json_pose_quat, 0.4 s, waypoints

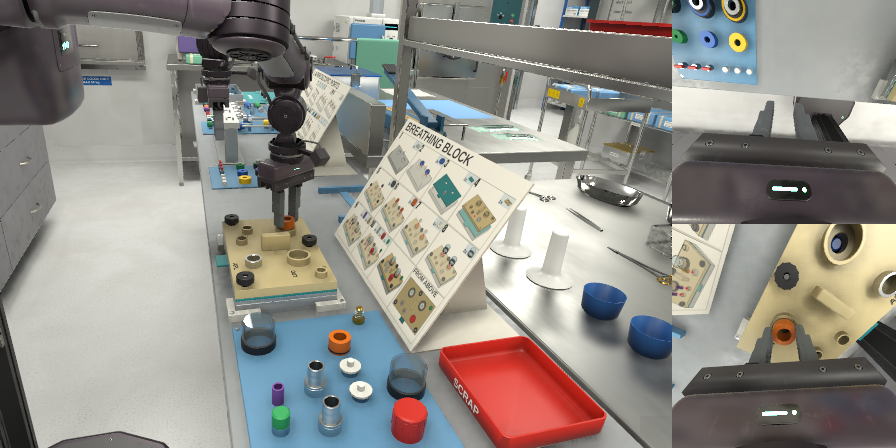R 472 48 934, 0 0 -100, -80 -60 0, 31. L 368 389 1021, 0 0 -100, 0 -100 0, 27. Base. Camera 297 -837 1321, 27 87 -40, 96 -28 6
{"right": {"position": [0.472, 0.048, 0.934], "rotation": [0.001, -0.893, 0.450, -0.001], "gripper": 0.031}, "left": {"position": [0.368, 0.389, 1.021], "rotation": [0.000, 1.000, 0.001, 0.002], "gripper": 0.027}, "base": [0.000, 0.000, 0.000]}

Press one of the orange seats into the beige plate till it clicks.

{"right": {"position": [0.471, 0.048, 0.947], "rotation": [0.000, -0.954, 0.301, -0.001], "gripper": 0.000}}
